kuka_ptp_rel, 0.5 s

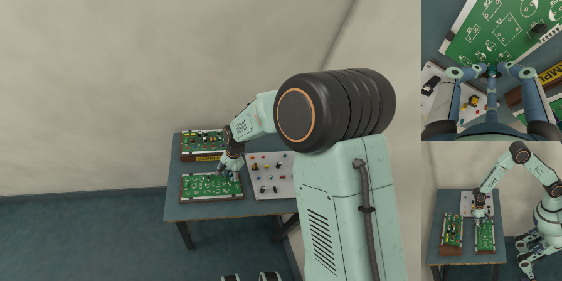R joints -11 29 106 -3 35 -1, 451 90 37, 0 0 -100, 97 25 0, 23, tips 0 -19 146, 17 10 146, -17 10 146. Torso joints 231. Base. Camera 55 204 685, 68 -5 -73, -7 -100 0

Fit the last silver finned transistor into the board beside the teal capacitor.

PTP_REL {A1 0.07, A2 -1.63, A3 -0.02, A4 0.14, A5 1.64, A6 -0.24}
GRIP(24.4)
SET_thumb({thumb_x 0.0, thumb_y -0.9, thumb_z 0.0})
SET_middle({middle_x 0.9, middle_y -0.6, middle_z 1.0})
